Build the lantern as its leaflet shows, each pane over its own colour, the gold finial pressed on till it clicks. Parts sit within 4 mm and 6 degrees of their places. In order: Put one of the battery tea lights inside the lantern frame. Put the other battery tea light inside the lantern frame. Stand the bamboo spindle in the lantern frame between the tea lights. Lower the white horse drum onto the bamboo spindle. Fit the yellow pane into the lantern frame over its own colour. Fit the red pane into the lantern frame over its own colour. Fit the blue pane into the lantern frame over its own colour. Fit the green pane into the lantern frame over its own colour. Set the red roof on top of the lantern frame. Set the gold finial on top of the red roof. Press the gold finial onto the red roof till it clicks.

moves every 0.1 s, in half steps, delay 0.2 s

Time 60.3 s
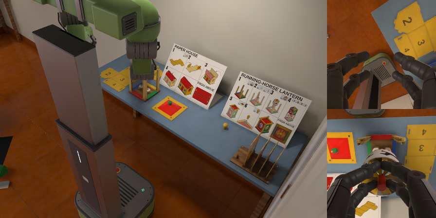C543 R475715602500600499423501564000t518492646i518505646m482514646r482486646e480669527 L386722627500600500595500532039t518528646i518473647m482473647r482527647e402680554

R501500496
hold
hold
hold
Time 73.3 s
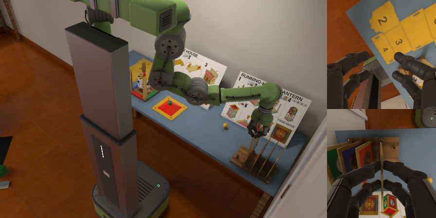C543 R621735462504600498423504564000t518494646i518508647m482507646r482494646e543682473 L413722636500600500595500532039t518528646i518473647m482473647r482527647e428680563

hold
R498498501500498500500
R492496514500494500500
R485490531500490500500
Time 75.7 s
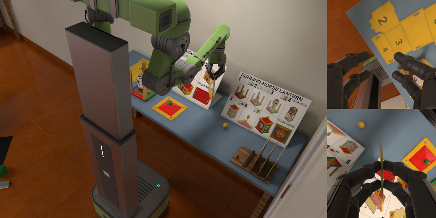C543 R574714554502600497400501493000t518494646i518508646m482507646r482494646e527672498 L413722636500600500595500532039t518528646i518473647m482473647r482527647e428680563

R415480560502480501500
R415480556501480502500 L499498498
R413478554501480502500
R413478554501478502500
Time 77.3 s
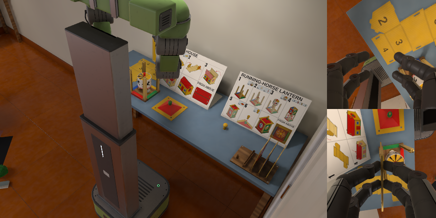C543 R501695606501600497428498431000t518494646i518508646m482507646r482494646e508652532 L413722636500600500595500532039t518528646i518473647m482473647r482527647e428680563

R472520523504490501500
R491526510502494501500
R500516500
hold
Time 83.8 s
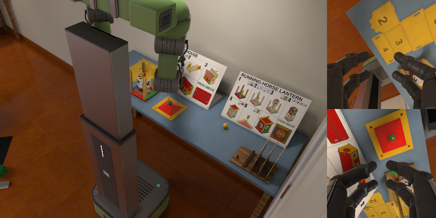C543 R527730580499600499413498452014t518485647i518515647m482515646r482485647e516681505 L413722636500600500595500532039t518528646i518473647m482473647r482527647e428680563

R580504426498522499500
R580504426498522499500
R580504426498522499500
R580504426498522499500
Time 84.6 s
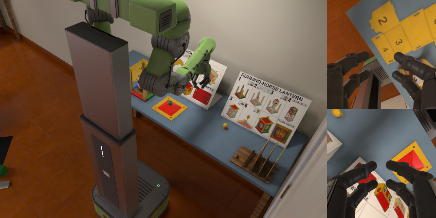C543 R564732546499600500401499486014t518485647i518515647m482515646r482485647e519683486 L413722636500600500595500532039t518528646i518473647m482473647r482527647e428680563

R571504415499520498500
R567504414499520498500
R564504412498520499500e511492491
R560504409498522499500
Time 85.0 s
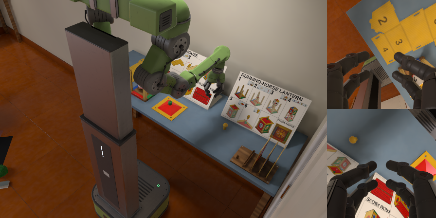C543 R580732529499600501400499501014t518485647i518515647m482515646r482485647e520683483 L413722636500600500595500532039t518528646i518473647m482473647r482527647e428680563

R559504407498522499500
R559504407498522499500
R559504407498522499500
R559504407498522499500
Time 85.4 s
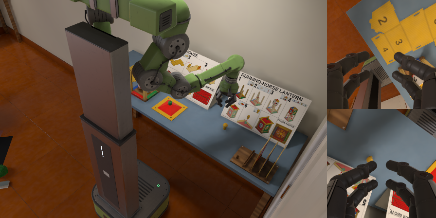C543 R592733512498600501401498515014t518485647i518515647m482515646r482485647e523682482 L413722636500600500595500532039t518528646i518473647m482473647r482527647e428680563

R560504409501522498500
R560504409501522498500
R558504409498524499500
R560502409498524499500
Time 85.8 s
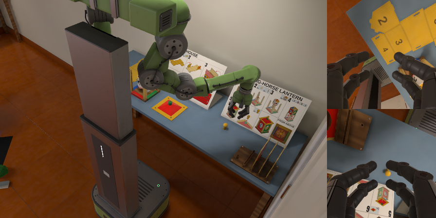C543 R607734490498600502406498533014t518485647i518515647m482515646r482485647e533681479 L413722636500600500595500532039t518528646i518473647m482473647r482527647e428680564

R562502410498524499500
R562502412498524499500
R559502415498524499500
R555502420499522498500
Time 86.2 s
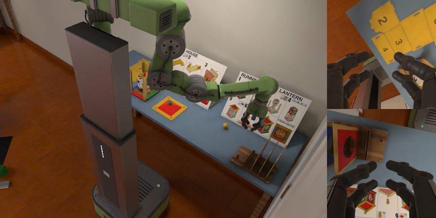C543 R620735470498600502413497550014t518485647i518515647m482515646r482485647e547679474 L413722636500600500595500532039t518528646i518473647m482473647r482527647e428680564

R543502438501518498500
R530500457501512498500
R515498477
R504498495498502499500
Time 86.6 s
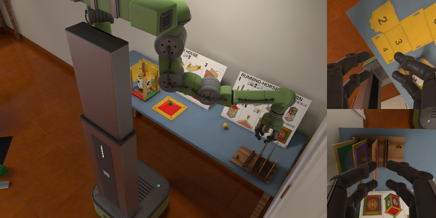C543 R631736455498600503422496562014t518485647i518515647m482515646r482485647e558676468 L413722636500600500595500532039t518528646i518473647m482473647r482527647e428680563

hold
hold
hold
hold
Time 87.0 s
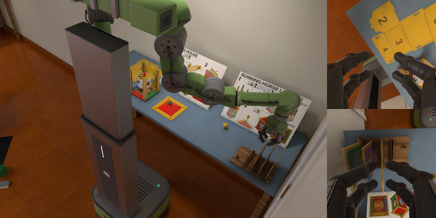C543 R633736453498600502423497564014t518485647i518515647m482515646r482485647e558676467 L413722636500600500595500532039t518528646i518473647m482473647r482527647e428680563

hold
R496500501
hold
hold
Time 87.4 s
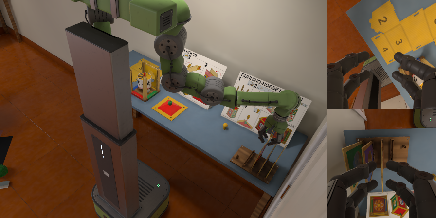C543 R633736453498600502423497564014t518485647i518515647m482515646r482485647e558676467 L413722636500600500595500532039t518528646i518473647m482473647r482527647e428680563

hold
R498514499
R498530499
R498542499
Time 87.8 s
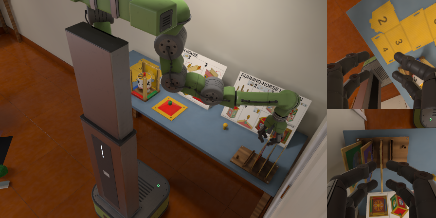C543 R632736454498600502423497564014t518485647i518515647m482515646r482485647e558676468 L413722636500600500595500532039t518528646i518473647m482473647r482527647e428680563

R498548499502500501500t500503500i500497500m500498500r500503500
R498540501t500505500i500495500m500496500r500505500
R498526499t500505500i500495500m500496500e500502500
Rt500505500i500495500m500496500r500505500
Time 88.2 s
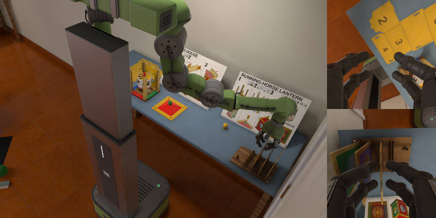C543 R632747454497600503423496564009t518488647i518513647m482513646r482487647e559680467 L413722636500600500595500532039t518528646i518473647m482473647r482527647e428680563

R496502499t500505500i500495500m500495500r500505500
Rt500505500i500494500r500505500
Rt500500499i500499500m500498500r500505500
Rt500509495i500487493m500489494r500512494
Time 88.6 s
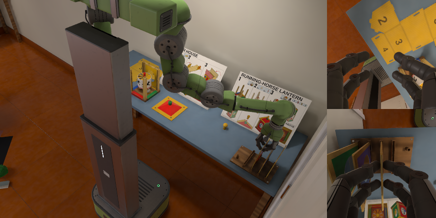C543 R632748454497600503423496564001t518492647i518510647m482510647r482492647e559680467 L413722636500600500595500532039t518528646i518473647m482473647r482527647e428680563

R498498499t500517490i500475485m500477487r500523486
R500488500t500523487i500468479m500469480r500530479
R500472500i500469481m500470482r500529481
R499456498m500471482
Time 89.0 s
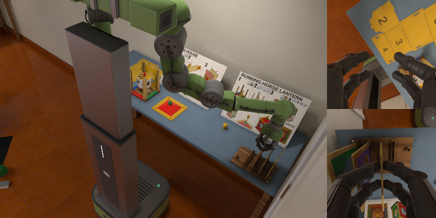C543 R632748454497600502423496564000t518494646i518508646m482508646r482494646e558680467 L413722636500600500595500532039t518528646i518473647m482473647r482527647e428680563

R499444498
R499448498
R499460498
R500478500
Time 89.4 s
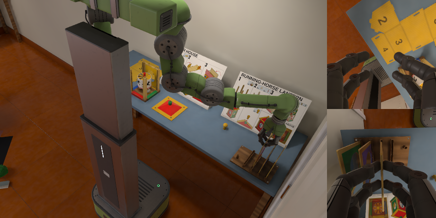C543 R632738454498600502423497564000t518494646i518508646m482508645r482494646e558677467 L413722636500600500595500532039t518528646i518473647m482473647r482527647e428680563

hold
hold
hold
R488494513500494500500
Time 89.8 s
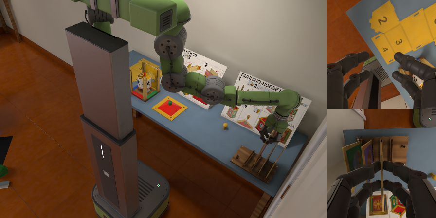C543 R633735454497600502423496564000t518494646i518508646m482508645r482494646e559675467 L413722636500600500595500532039t518528646i518473647m482473647r482527647e428680563

R476488532500488500500
R463480556501480498500
R453474576501474498500
R450472590500470500500
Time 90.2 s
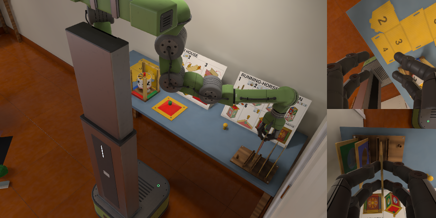C543 R630733459497600502419497559000t518494646i518508646m482508645r482494646e556676469 L413722636500600500595500532039t518528646i518473647m482473647r482527647e428680563

R451474594500470500500
R455476597500472500500
R456476598502474501500
R458478598502476501500
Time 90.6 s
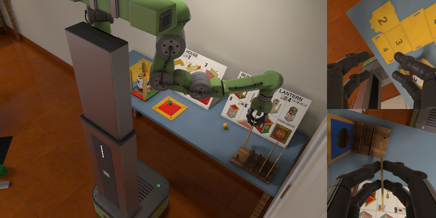C543 R618727481499600501407498537000t518494646i518508646m482508645r482494646e543677478 L413722636500600500595500532039t518528646i518473647m482473647r482527647e428680563

R458480598502476501500
R460480601502478501500
R460482601500480500500e484486525
R456482600500482500500
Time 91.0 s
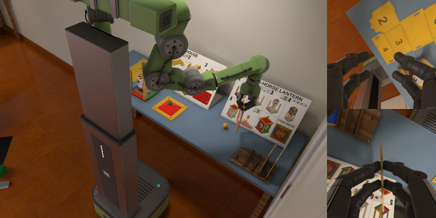C543 R609722504499600501402499520000t518494646i518508646m482508645r482494646e537676484 L413722636500600500595500532039t518528646i518473647m482473647r482527647e428680563

R455484597502482501500
R453484595502484501500
R447486593502484501500
R442486589502484501500
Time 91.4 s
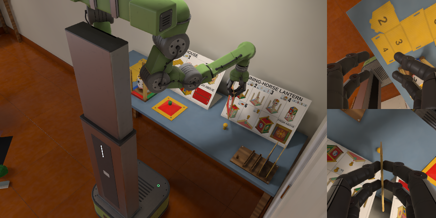C543 R600719523499600500400499508000t518494646i518508646m482508645r482494646e534674488 L413722636500600500595500532039t518528646i518473647m482473647r482527647e428680563

R437486586502486501500
R434486583502486501500
R429488579501486502500t500520489i500469481
R424488573501486502500
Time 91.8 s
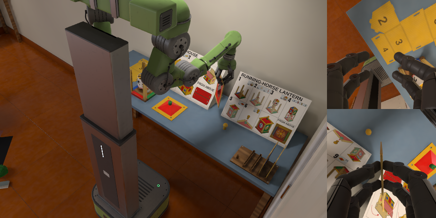C543 R585716546499600500400499495000t518494646i518508646m482508645r482494646e531673495 L413722636500600500595500532039t518528646i518473647m482473647r482527647e428680563

R419486570502486501500
R416486565502486501500
R411486559502488501500
R409488552502488501500
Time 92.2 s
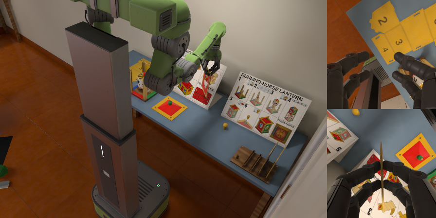C543 R570714560499600500401499485000t518494646i518508646m482508645r482494646e528672499 L413722636500600500595500532039t518528646i518473647m482473647r482527647e428680563

R407488547502486501500
R404486542499484502500
R401484537499484502500
R399484531502484501500
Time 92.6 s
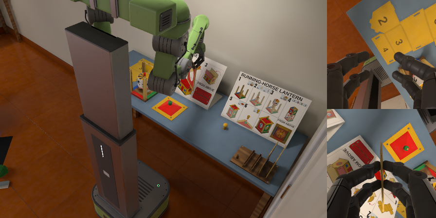C543 R549711572500600500403500475000t518494646i518508646m482508645r482494646e523672503 L413722636500600500595500532039t518528646i518473647m482473647r482527647e428680563

R396484526502484501500
R396484521501482502500
R395482517501480502500
R394480514499480502500
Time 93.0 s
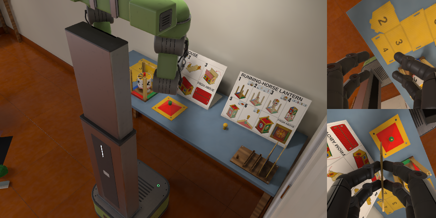C543 R527708580500600500407500463000t518494646i518508646m482508645r482494646e517670507 L413722636500600500595500532039t518528646i518473647m482473647r482527647e428680563

R396480513500478500500
R396478513500476500500
R396476513499474502500
R395474515501472502500e462472528
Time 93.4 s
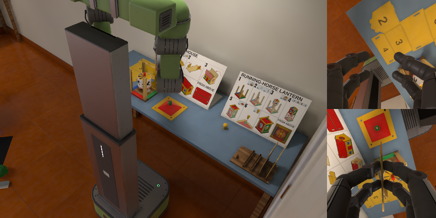C543 R503704583500600500414500448000t518494646i518508646m482508645r482494646e510667510 L413722636500600500595500532039t518528646i518473647m482473647r482527647e428680563

R397474515501470502500
R409478517499472502500
R425484515499476502500
R453498509502484501500e478490517
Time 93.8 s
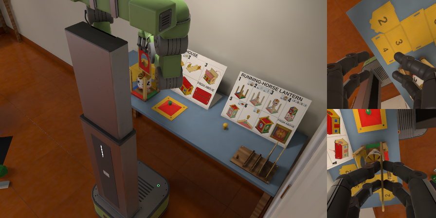C543 R478698588500600499429499429000t518494646i518508646m482508645r482494646e499660519 L413722636500600500595500532039t518528646i518473647m482473647r482527647e428680563

R479512502502492501500e491500503
R494512498501496502500
hold
hold
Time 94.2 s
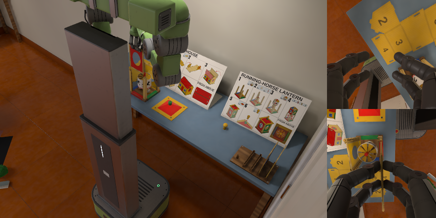C543 R471699590500600499436499423000t518494646i518508646m482508645r482494646e496659521 L413722636500600500595500532039t518528646i518473647m482473647r482527647e428680563

hold
R499498498
hold
R501504496
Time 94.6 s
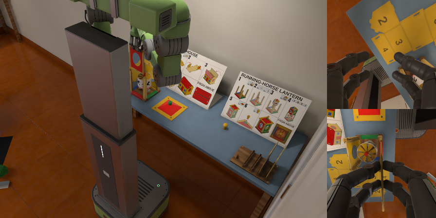C543 R471699590500600499436499423000t518494646i518508646m482508645r482494646e496659521 L413722636500600500595500532039t518528646i518473647m482473647r482527647e428680563

R504516495
R504522495e501508498
R501520496e501504498
R501518498501500498500e498506499
